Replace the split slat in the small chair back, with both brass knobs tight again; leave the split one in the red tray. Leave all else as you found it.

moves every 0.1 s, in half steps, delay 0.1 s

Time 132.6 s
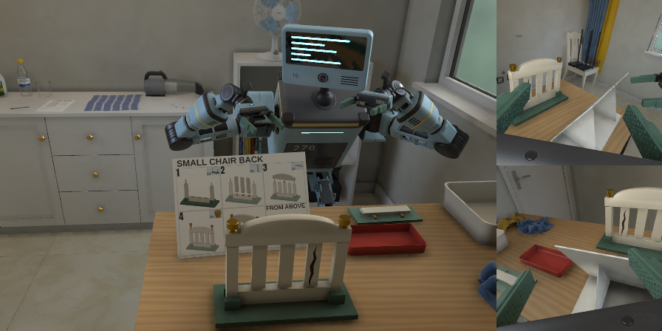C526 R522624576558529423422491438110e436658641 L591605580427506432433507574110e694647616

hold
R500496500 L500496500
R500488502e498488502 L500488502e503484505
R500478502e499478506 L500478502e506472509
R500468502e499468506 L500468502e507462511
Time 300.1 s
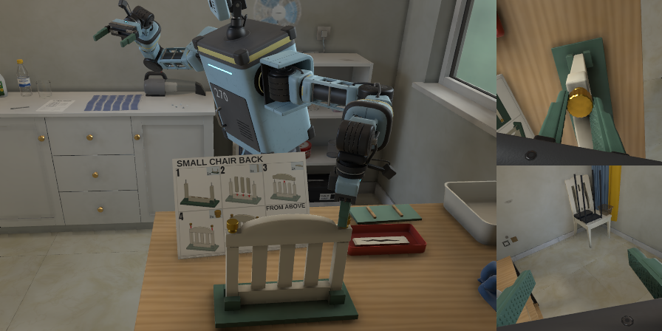C526 R376568642461528413408491538110e396605747 L562640464499600500459499409026e593587536

L507502496502616498500e498508498
L504504499502620500500
L504504499502620500500
L502504500502608500500
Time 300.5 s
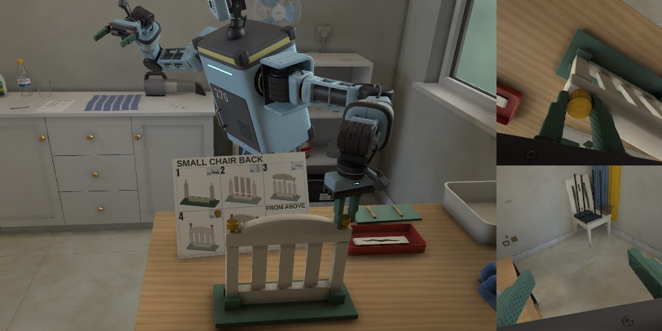C526 R376568642461528413408491538110e395605747 L563640464499600500404499473026e593588536

L502504500502564500500
L502504500502522500500
hold
hold
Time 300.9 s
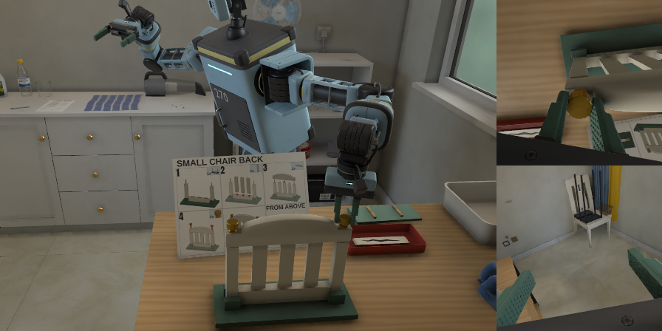C526 R376568642461528413408491538110e396605747 L563640464500600500403500523026e593587536

L502504498502500500511
hold
hold
L494504501
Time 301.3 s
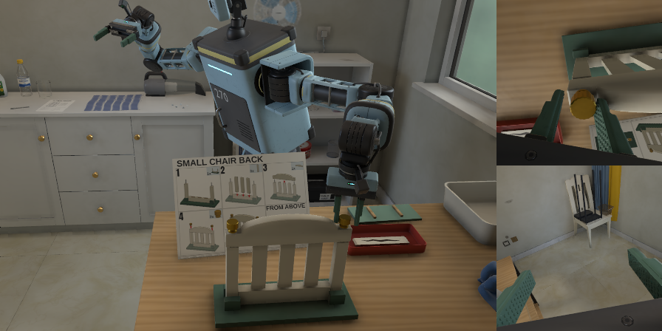C526 R376568642461528413408491538110e395605747 L564640464500600500403500524037e593587536

L494504501500488500500
L494504501500446500500
L494504499500404498500e497504497
L495504495500386498500
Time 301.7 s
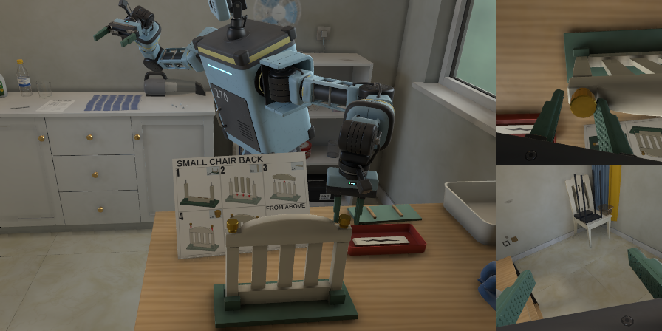C526 R376568642461528413408491538110e395605747 L564640465500600500400500508037e593587536

L496504493498382498500
L498506492498380498500
L499508494498380498500e500504498
L501508496498382498500e500504498
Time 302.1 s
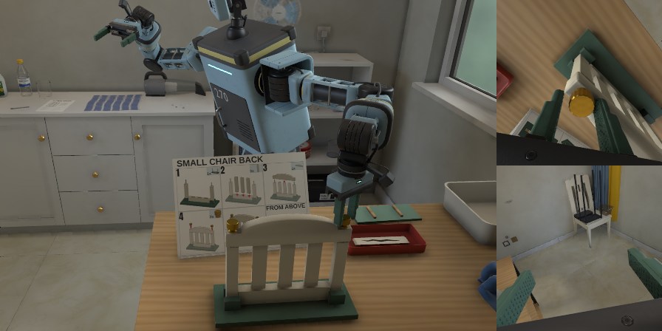C526 R376568642461528413408491538110e396605747 L563640465499600500429500430037e592587536

L500502498498382498500e500502500
L500500502500382498500
L498496500498384500500
L500500500498384500500
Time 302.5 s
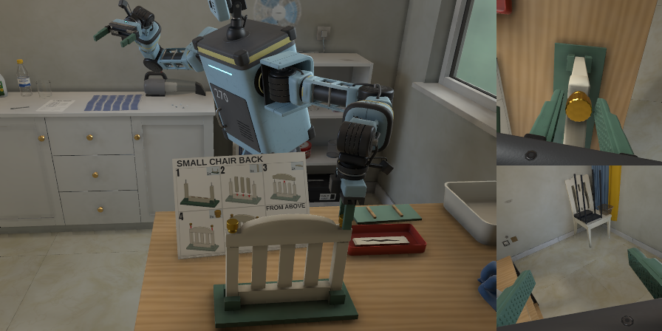C526 R376568642461528413408491538110e396605747 L563641464500600500509500400037e592588536

L500500500500384500500
L500500500500384500500e500502500
L500500500500384498500
L497500497498384498500
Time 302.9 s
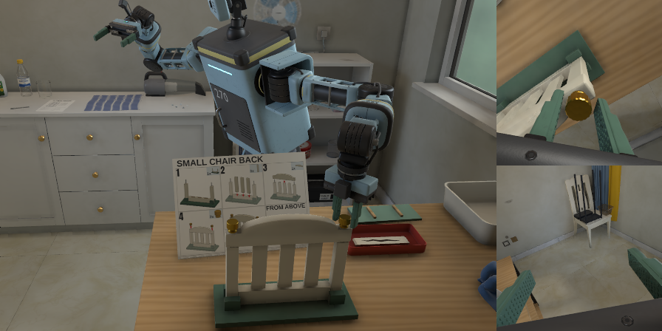C526 R376568642461528413408491538110e396605747 L564640465500600500582500443038e593587536

L496502491496384499500e500504500
L496506493498382498500e500508500
L499506494498384500500
L499508494498384498500
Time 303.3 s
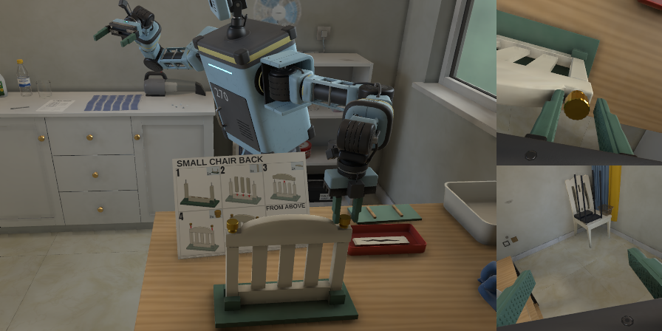C526 R376568642461528412408491538110e396605747 L564640465500600500597500526036e593587536

L501508494500382498500
L501508494500384498500
L501506496498382498500
L500498502498384498500e500506498
